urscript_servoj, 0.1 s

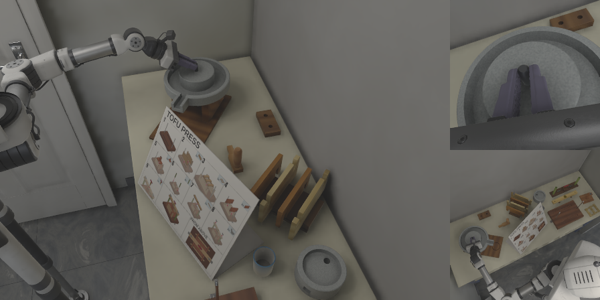R joints -72 80 86 95 85 40 19, 883 120 209, 69 -46 -55, -56 -83 -1, 12. Torso joints 687. Base. Camera 206 -776 1020, 45 48 -75, 73 -68 0
servoj([-1.2530, 1.3914, 1.4981, 1.6543, 1.4876, 0.6997, 0.3236])
rq_move(226)
set_torso([0.687])
set_base([0.000, 0.000, 0.0000])

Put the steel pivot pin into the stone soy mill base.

servoj([-1.2435, 1.3957, 1.5060, 1.6438, 1.4875, 0.7122, 0.3183])
rq_move(254)
